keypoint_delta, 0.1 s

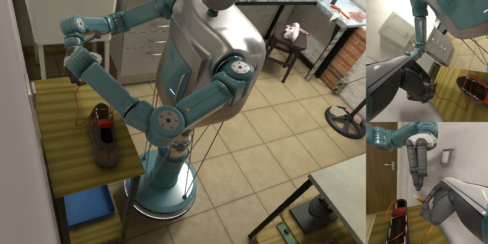R -185 757 790, 47 79 -40, -29 -29 -91, 0, tips 18 37 107, 19 53 108, 6 43 68. L -161 704 780, -17 97 20, -10 18 -98, 7, tips 15 -31 124, 15 -62 125, 7 -44 74. Base. Camera 1010, 17 73 66, 97 -23 0

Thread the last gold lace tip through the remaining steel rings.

R502495493502500504504500503t500502499i500498499m500500500 L499500502501499503500501494t500500500i500500500m500500500 B500500500
